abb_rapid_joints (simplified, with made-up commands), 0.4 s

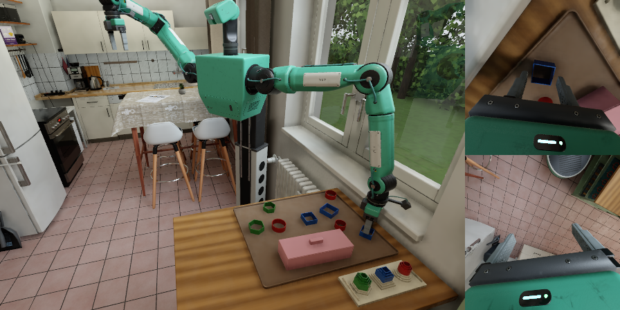R joints 5 128 23 103 -45 104 -154, 397 -418 709, 0 0 -100, 0 100 0, 110. L joints 11 100 -95 85 -23 16 23, 95 763 52, -1 0 -100, 100 2 -1, 56. Torso joints 853. Base. Camera 996 850 757, -66 -60 -45, -66 75 -2
T_ROB_R: MoveAbsJ [4.7,127.8,23.4,103.3,-45.1,103.8,-154.5], v10, fine, tool0;
T_ROB_R: g_MoveTo 110.0;
T_ROB_L: MoveAbsJ [11.2,99.9,-95.2,84.9,-23.2,16.1,22.8], v10, fine, tool0;
T_ROB_L: g_MoveTo 55.9;
Set_torso [853.5];
Set_base [0.0,0.0,0.0];

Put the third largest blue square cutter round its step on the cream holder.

T_ROB_L: MoveAbsJ [11.5,98.0,-95.9,83.2,-22.3,15.8,21.9], v40, fine, tool0;
